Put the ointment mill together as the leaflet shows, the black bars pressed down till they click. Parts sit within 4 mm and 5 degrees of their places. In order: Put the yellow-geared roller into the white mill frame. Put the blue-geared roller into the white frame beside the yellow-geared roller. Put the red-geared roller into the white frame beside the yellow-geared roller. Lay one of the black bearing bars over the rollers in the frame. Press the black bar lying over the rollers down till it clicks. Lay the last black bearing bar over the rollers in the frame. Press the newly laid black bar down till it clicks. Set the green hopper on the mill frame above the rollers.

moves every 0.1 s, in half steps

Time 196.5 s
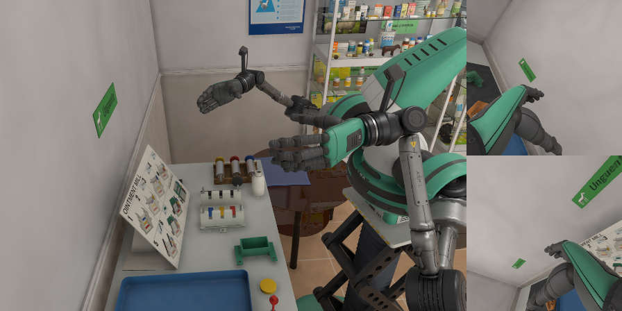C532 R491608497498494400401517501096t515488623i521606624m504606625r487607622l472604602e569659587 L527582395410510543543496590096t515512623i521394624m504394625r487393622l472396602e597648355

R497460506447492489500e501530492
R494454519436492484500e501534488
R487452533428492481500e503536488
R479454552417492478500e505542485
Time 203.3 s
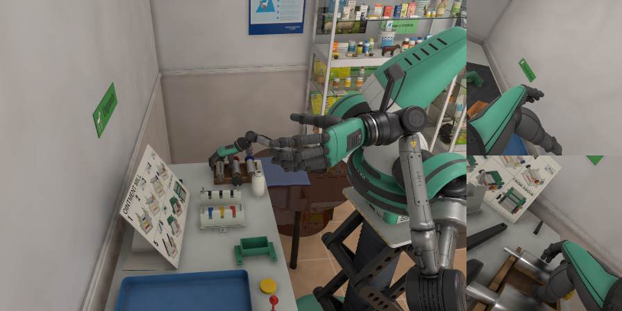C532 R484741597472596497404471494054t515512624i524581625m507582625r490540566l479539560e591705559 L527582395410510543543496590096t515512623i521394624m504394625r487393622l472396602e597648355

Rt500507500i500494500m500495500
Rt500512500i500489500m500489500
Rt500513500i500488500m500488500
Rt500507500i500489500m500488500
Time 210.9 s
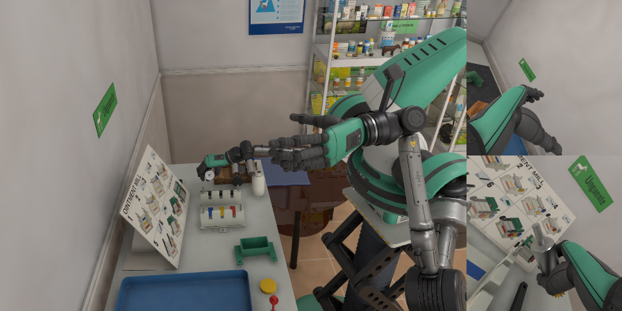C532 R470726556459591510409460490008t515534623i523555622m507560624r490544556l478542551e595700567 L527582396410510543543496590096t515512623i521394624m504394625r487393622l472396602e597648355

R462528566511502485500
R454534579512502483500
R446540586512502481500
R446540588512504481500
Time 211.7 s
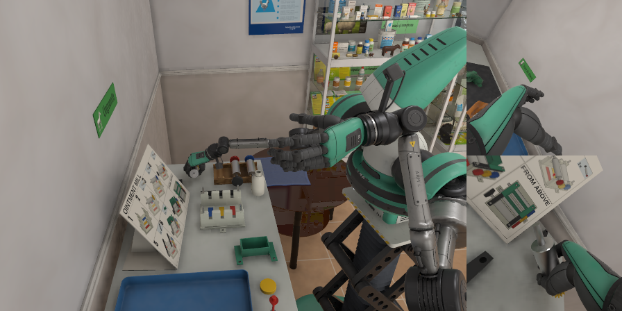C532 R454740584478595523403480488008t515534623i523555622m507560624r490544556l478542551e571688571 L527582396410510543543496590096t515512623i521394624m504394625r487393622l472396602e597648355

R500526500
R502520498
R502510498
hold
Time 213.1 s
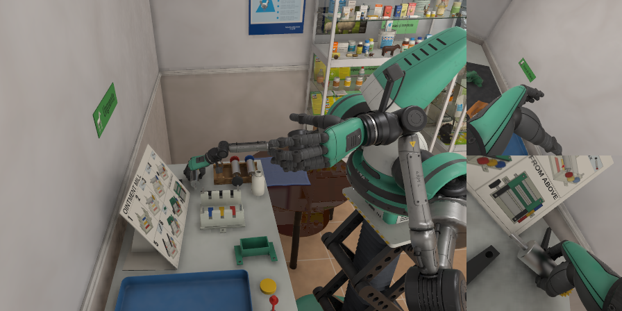C532 R454746584478595524403481488016t515529624i523559623m507562625r490544556l478542551e570690569 L527582396410510543543496590096t515512623i521394624m504394625r487393622l472396602e597648355

Rt500497499i500505500m500507500r500500502l500499501
Rt500490500i500514501m500514500r500498504
Rt500483500i500523501m500517500r500497506l501498505
Rt500484499i499522500r500499504l501499504
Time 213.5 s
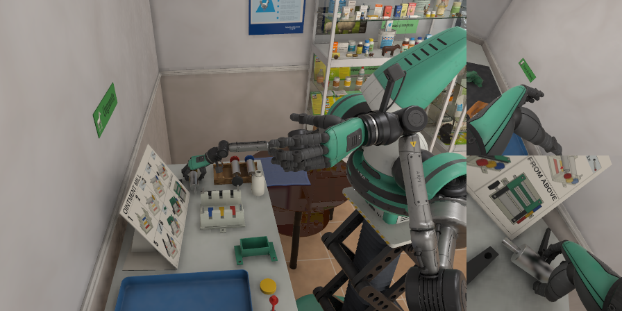C532 R454745584478595524403480488043t515517624i524575625m507576625r490542560l478540553e570689569 L527582396410510543543496590096t515512623i521394624m504394625r487393622l472396602e597648355

Rt500492500i500510500m500505500r500500503
R502502500t499500500i500499500r500500502l500500502
Rr500500502
Rt500503501i500497501l500500502
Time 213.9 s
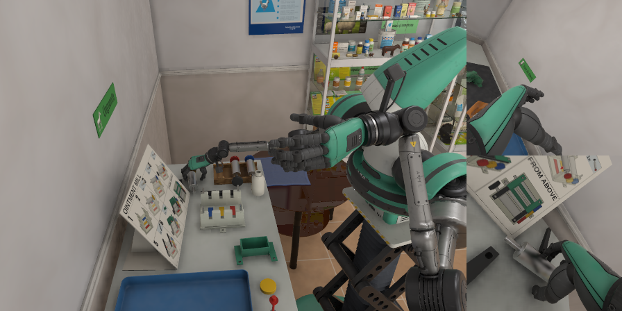C532 R454745584478595524403480488056t515511624i523582625m507582625r490542564l478539557e570689569 L527582395410510543543496590096t515512623i521394624m504394625r487393622l472396602e597648355

Rr500499501
Rr500499501l501500502
Rr500499501
hold
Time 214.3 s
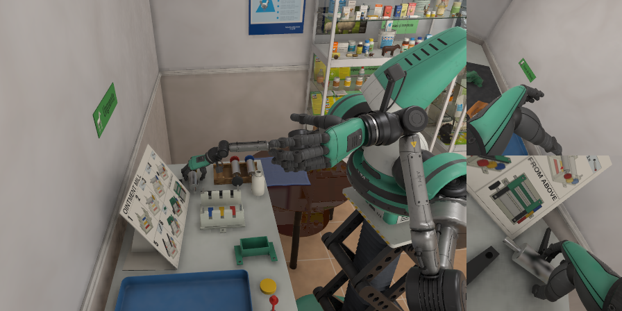C532 R454745584478595524403481488055t515512625i523582626m507581625r490541565l479539559e570689569 L527582395410510543543496590096t515512623i521394624m504394625r487393622l472396602e597648355

hold
hold
hold
hold
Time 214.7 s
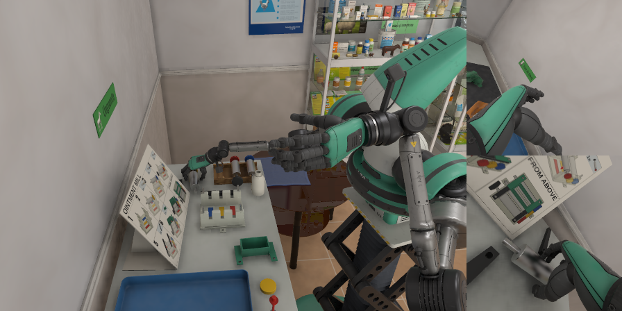C532 R454745584478595524403481488055t515512625i523582626m507581625r490540566l479539559e570689569 L527582395410510543543496590096t515512623i521394624m504394625r487393622l472396602e597648355

R500500498490496499500t501501499
R499500494480492498500
R499498494474488499500
R499496492472488499500
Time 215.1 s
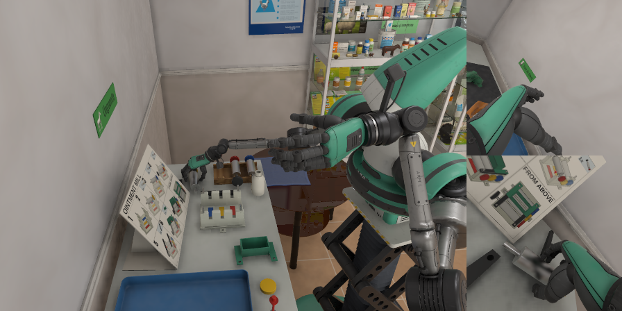C532 R454745582479597509403480485053t515513624i523582626m507581625r490540566l479539559e569688570 L527582396410510543543496590096t515512623i521394624m504394625r487393622l472396602e597648355

R499496494474488499500
R499496494480490498500t500499501
R500498496488494499500
hold
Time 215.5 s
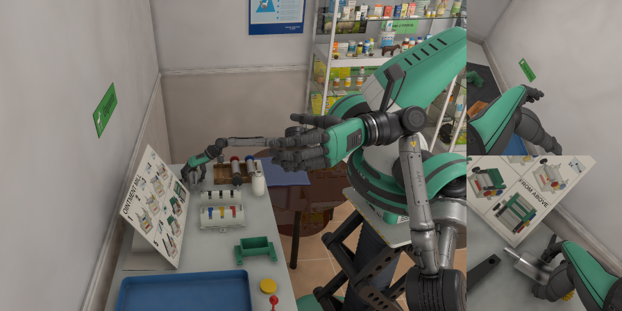C532 R454744581479598497404479482054t515512625i523582626m507581625r490540566l479539559e566686569 L527582395410510543543496590096t515512623i521394624m504394625r487393622l472396602e597648355

hold
hold
Rt500505500i500495500m500495501
Rt500511500i500489500m500489501
Rt500511499i500488499m500488500
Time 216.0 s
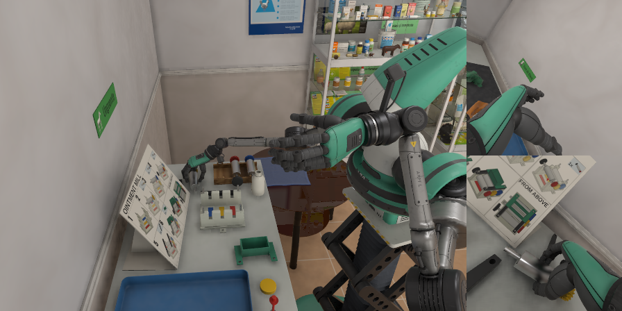C532 R454745581480598496404479482044t515517625i523576626m507576626r490540566l479539559e566686569 L527582395410510543543496590096t515512623i521394624m504394625r487393622l472396602e597648355

Rt500511500i500488500m500488500
Rt500506498i500496499m499496498
Rt501518496i499493498m499493497r500500497l500500498
Rt502529491i499489496m499489495
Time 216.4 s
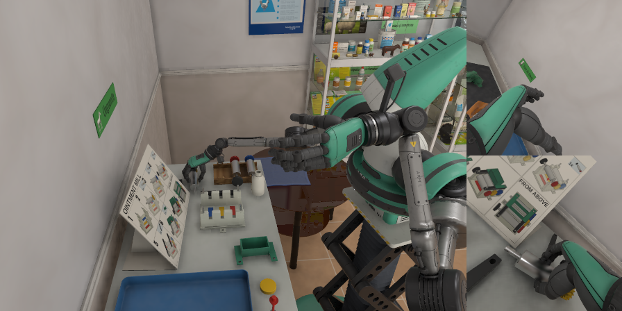C532 R454745581480598496404479482034t515522624i523570625m506570625r490540564l479539558e566686569 L527582395410510543543496590096t515512623i521394624m504394625r487393622l472396602e597648355

Ri499488496r500500497l501500497
Rt503529491i498485496m500486495r500500497
Rl501501498
Rr500500497l500500498
Rl500500498
Rr500501497l500500498
hold
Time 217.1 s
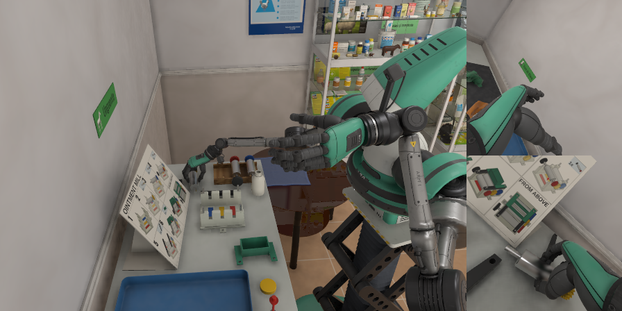C532 R454745581480598496404479482033t515522624i523570625m507570625r490541558l479540553e566686569 L527582396410510543543496590096t515512623i521394624m504394625r487393622l472396602e597648355

Rr500501498l500501498
R502494500
hold
R500494500r499501499l500501499
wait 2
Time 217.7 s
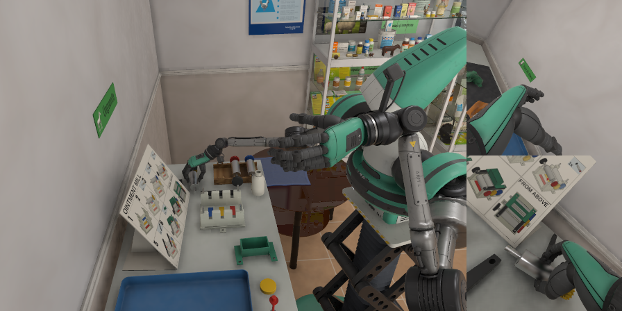C532 R454745581480598496404479482033t515522624i523570625m507570625r490542556l478542551e566686569 L527582396410510543543496590096t515512623i521394624m504394625r487393622l472396602e597648355

R502476498
R502452500
R502426500
R506414495500500502500
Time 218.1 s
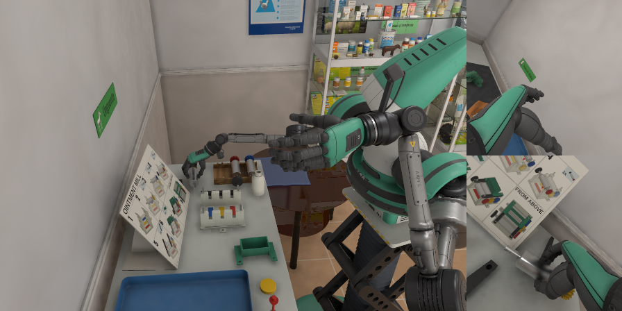C532 R454737581480598496404479482033t515522624i523570625m507570625r490542556l478542551e568685572 L527582396410510543543496590096t515512623i521394624m504394625r487393622l472396602e597648355

R512420483500502504500
R521434468499502506500
R530448455497502510500
R537452444497502512500
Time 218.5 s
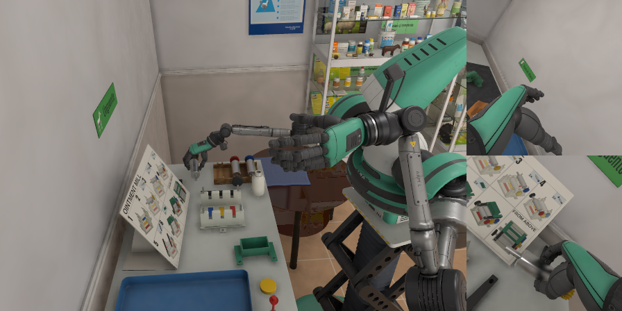C532 R457723575475597496405475484033t515522624i523570625m507570625r490542556l478542551e576683579 L527582396410510543543496590096t515512623i521394624m504394625r487393622l472396602e597648355

R545454431498504516500
R550450421498504518500
R552458416496504519500
R548468421496504517500
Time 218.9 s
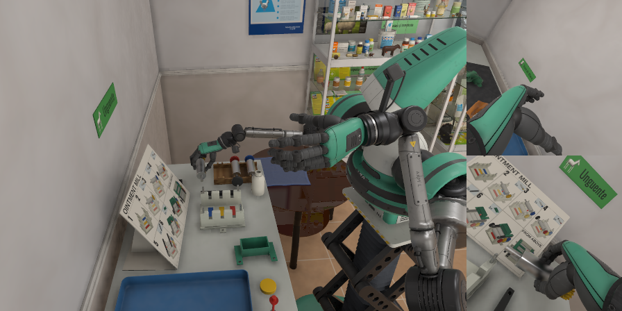C532 R467715560463593495408463487033t515522624i523570625m507570625r490542556l478542551e589688580 L527582396410510543543496590096t515512623i521394624m504394625r487393622l472396602e597648355

R543484431497504514500
R538492440497502514500
R542502434498502516500
R550508419498504518500
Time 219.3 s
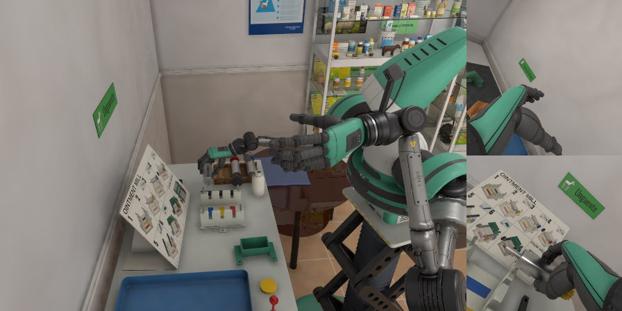C532 R475713547453588495412453490033t515522624i523570625m507570625r490542556l478542551e599697572 L527582396410510543543496590096t515512623i521394624m504394625r487393622l472396602e597648355

R557512410496504519500
R555512412496504520500
R547514427498504516500
R535516444499504512500
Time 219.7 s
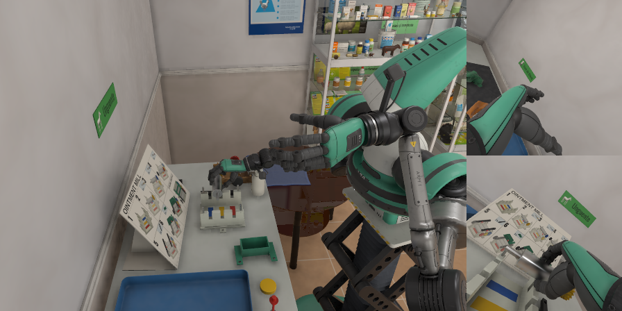C532 R485716530442581495419442494033t516522624i523570625m507570625r490542556l478542551e613708554 L527582395410510543543496590096t515512623i521394624m504394625r487393622l472396602e597648355

R521522466499502508500
R512526481
R505520493
hold
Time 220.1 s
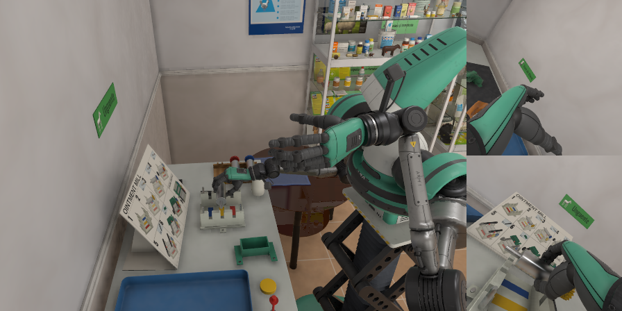C532 R488720525439579495421439495033t516522624i523570625m507570625r490542556l478542551e618710547 L527582395410510543543496590096t515512623i521394624m504394625r487393622l472396602e597648355

hold
hold
hold
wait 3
R502506500
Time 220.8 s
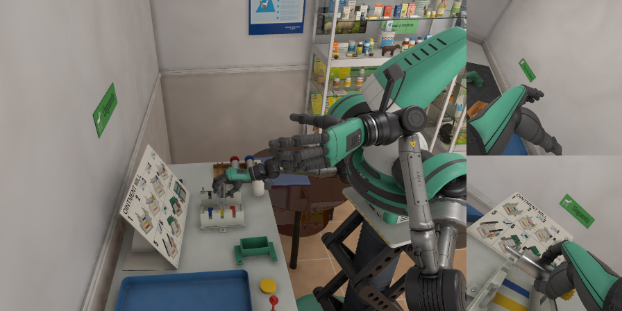C532 R488721525439579495421439495033t516522624i523570625m507570625r490542556l478542551e618710547 L527582396410510543543496590096t515512623i521394624m504394625r487393622l472396602e597648355

R502518502502498502500
R502526502
R502526500t501529491i499486497r500501499
R502530500
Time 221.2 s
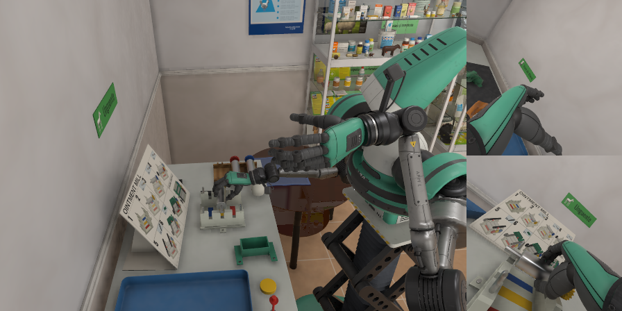C532 R488726525438579495422438494033t515522624i523570625m507570625r490543556l478542551e619710547 L527582396410510543543496590096t515512623i521394624m504394625r487393622l472396602e597648355

R502534500
R500538500
R500534500
R500526500
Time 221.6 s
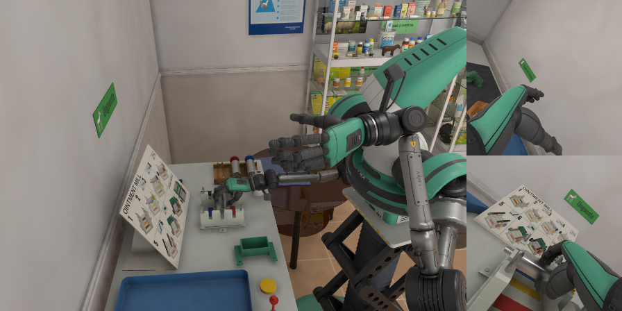C532 R488734525438579495422438494033t515522624i524570625m507570625r490543556l478542551e619710545 L527582395410510543543496590096t515512623i521394624m504394625r487393622l472396602e597648355

R502518500
R502508500
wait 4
R500500500t501515497i499493499m499493498
Rt501500500i500499500m500499500
R500500500500498500500t500499500i500501500m500501500
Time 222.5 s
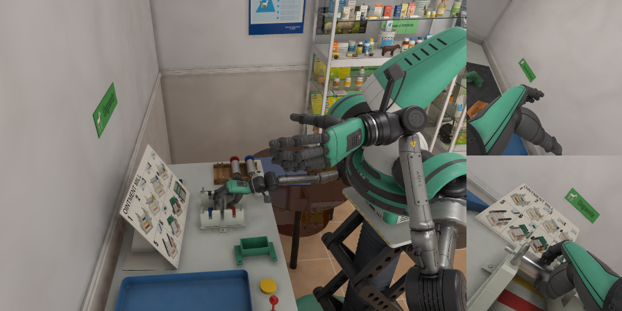C532 R488736525438578495422438494035t515521625i524570626m506570626r490543556l478542551e619710544 L527582395410510543543496590096t515512623i521394624m504394625r487393622l472396602e597648355

Rt500499500i500502500m500502500
Rt500499500i500502500m500502500
Rt500498500i500503500m500503500
Rt500496500i500505500m500505500r500499504l500499503
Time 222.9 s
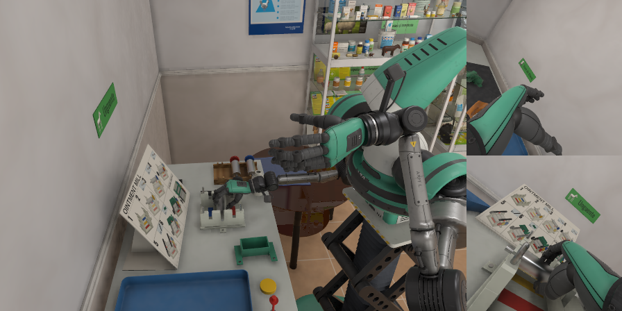C532 R488736525438579494422438493040t515518625i524573626m507573626r490543556l478542551e619710545 L527582396410510543543496590096t515512623i521394624m504394625r487393622l472396602e597648355

Rt500497500r500499503
Rt500499500r500498506l501498506
R500502500r500499504
Rl500500503
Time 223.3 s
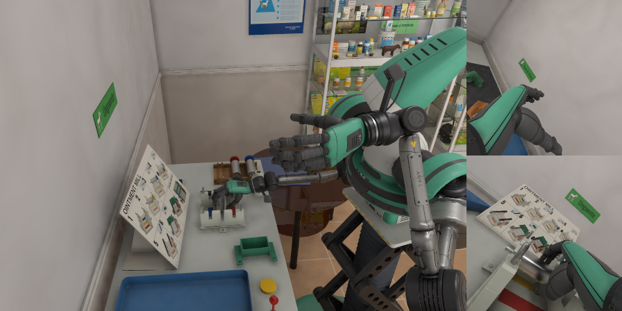C532 R488736525438579494422438493046t515516625i524577626m507577626r490541562l479539557e619710545 L527582395410510543543496590096t515512623i521394624m504394625r487393622l472396602e597648355

Rr500500502l500500502
Rr500500502
Rr500500502
R508490501r500500502l501500501
R522474502
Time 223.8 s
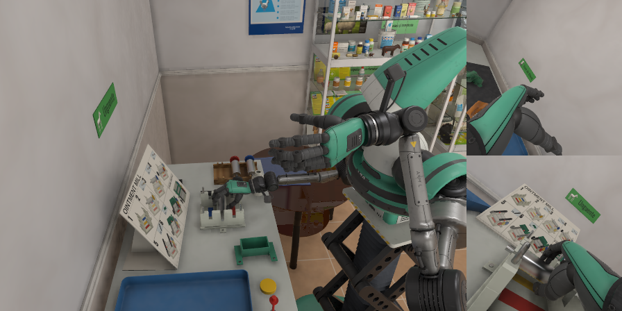C532 R489736525438579494422438493046t515516625i524577626m507577626r490541565l479539559e620710545 L527582395410510543543496590096t515512623i521394624m504394625r487393622l472396602e597648355

R532454503500502500500
R538440502
R533432505
R521432506e513484531
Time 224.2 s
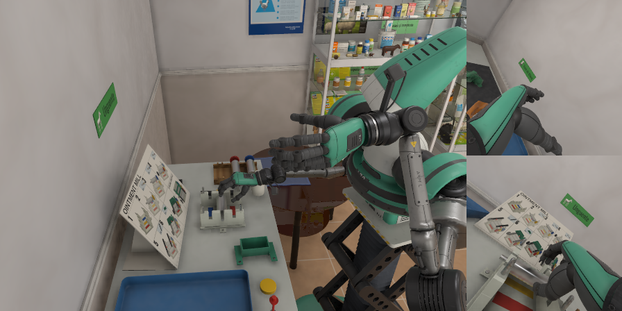C532 R495725526438579495422438494046t515516625i524577626m507577626r490541565l479539559e626707547 L528581395410510543543496590096t515512623i521394624m504394625r487393622l472396602e597648355

R516430520500500498500
R522424544
R533430567502500496500
R543448586501500494500
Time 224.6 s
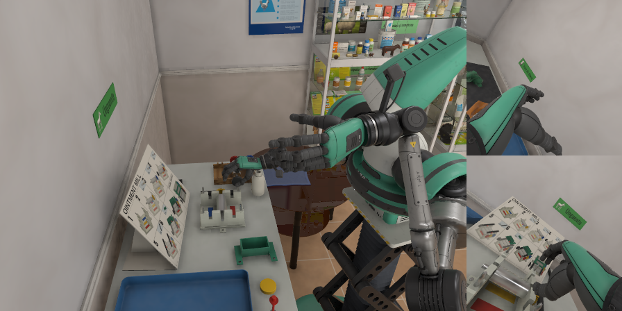C532 R500710534440580495421440494046t515516625i524577626m507577626r490541565l479539559e629701559 L527582395410510543543496590096t515512623i521394624m504394625r487393622l472396602e597648355

R550470597499500494500
R553486603499500494500
R551496605501500494500
R551500605501500494500e550378555
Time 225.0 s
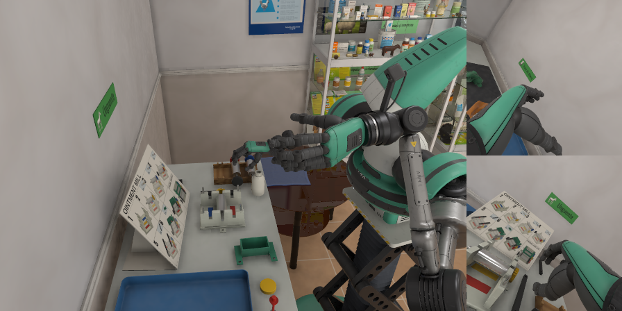C532 R509706552443582495418443494046t515516625i524577626m507577626r490541565l479539559e640681574 L528581396410510543543496590096t515512623i521394624m504394625r487393622l472396602e597648355

R548502598499500494500e541400532
R541502584499500494500e536450500
R536502575499500494500e528494479
R538508577499500494500e527514469
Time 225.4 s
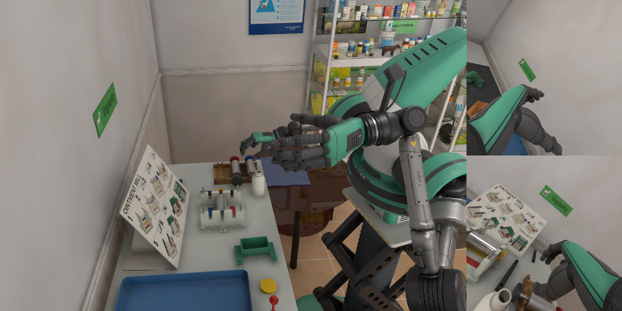C532 R518706571446584495416446494046t515516625i524577626m507577626r490541565l479539559e647668577 L527581396410510543543496590096t515512623i521394624m504394625r487393622l472396602e597648355

R545518590501500494500e521544454
R548530596e508576439
R545546590500500496500e489594435
R538554575500500496500e472588444
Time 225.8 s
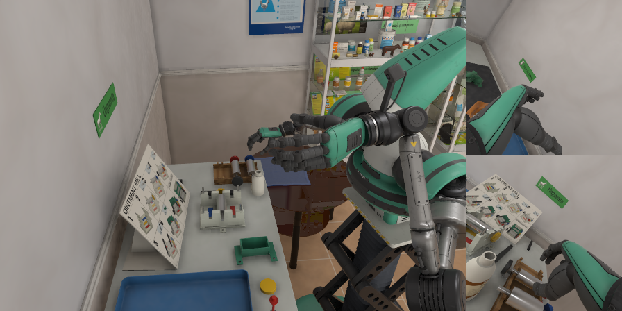C532 R528712592449586495414449494046t515516625i524577626m507577626r490541565l479539559e649681566 L528582395410510543543496590096t515512623i521394624m504394625r487393622l472396602e597648355

R526556556500500496500e472560465
R512550535502500496500e479532486
R500544518e482516500
R495532509
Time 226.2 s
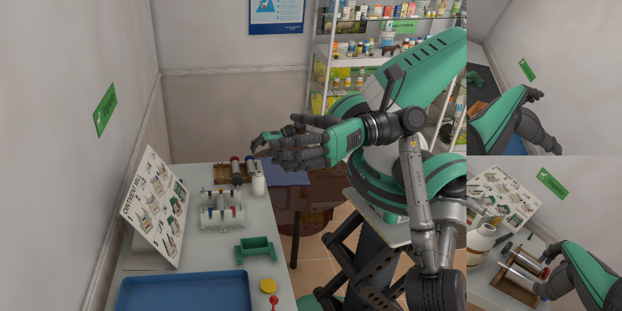C532 R531722600451587495413451494046t515516625i524577626m507577626r490541565l479539559e645690561 L527582396410510543543496590096t515512623i521394624m504394625r487393622l472396602e597648355

hold
R498502500500500500500
hold
hold
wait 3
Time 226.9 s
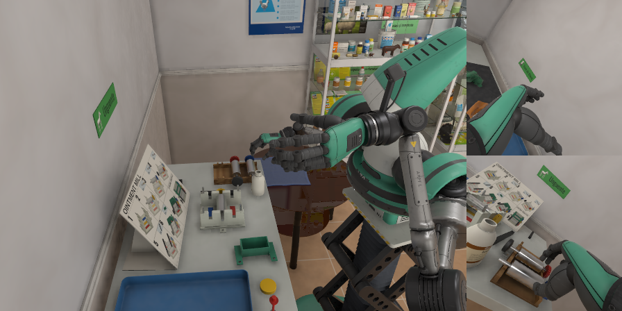C532 R530725600452587495413451493046t515516625i524577626m507577626r490541565l479539559e644691561 L527582395410510543543496590096t515512623i521394624m504394625r487393622l472396602e597648355

R492516499t500496500i500504500m500504500
R482532500
R474548499
R470554499500502500500
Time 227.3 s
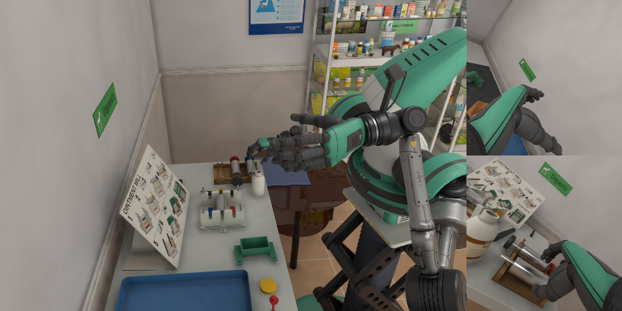C532 R527732600452587495413451494053t515513625i524581626m507581626r490541565l479539559e640693561 L527582395410510543543496590096t515512623i521394624m504394625r487393622l472396602e597648355

R472550497
R476540498
R482530500
R488522499
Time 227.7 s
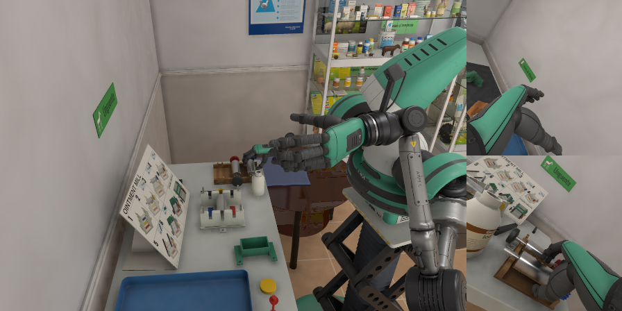C532 R522740600452587495413451494054t515513625i524581626m507581626r490541565l479539559e635697561 L527582395410510543543496590096t515512623i521394624m504394625r487393622l472396602e597648355

R494512499
hold
hold
Rt500504500i500497500m500497500
Rt500509500i500492500m500491500
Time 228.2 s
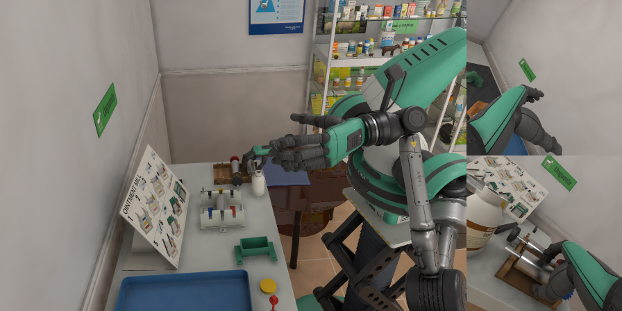C532 R522741599452587496413451494052t515514625i524580626m507581626r490541565l479539559e634698560 L527582395410510543543496590096t515512623i521394624m504394625r487393622l472396602e597648355

Rt500513500i500488500m500487500
Rt500512500i500487500m500487500
Rt500501499i500499499m500499499
Rt501512497i499496498m499496497r500500499l500500499
